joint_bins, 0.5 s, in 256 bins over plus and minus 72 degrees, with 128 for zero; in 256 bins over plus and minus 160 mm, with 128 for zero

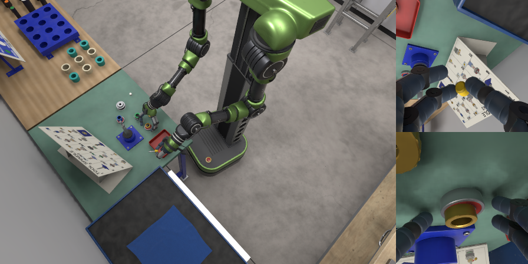R joints -20 -8 79 -44 -43 -61, 494 -96 861, 44 37 -82, -52 85 11, 64, tips 0 -41 145, 12 40 147, -12 40 147. L joints -4 -14 126 -18 -52 -126, 524 182 1131, 51 -27 -82, 75 61 26, 12, tips 0 12 146, 12 -24 147, -12 -11 147. Torso joints 832. Base. Camera 592 595 2257, -23 -33 -92, -86 51 3

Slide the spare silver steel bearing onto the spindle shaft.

128 128 128 128 128 128 62 128 143 127 128 114 126 128 128 128 128 128 128 128 128 128 0 128 128 128 128 128 128 128 128 128 128 128 128 128
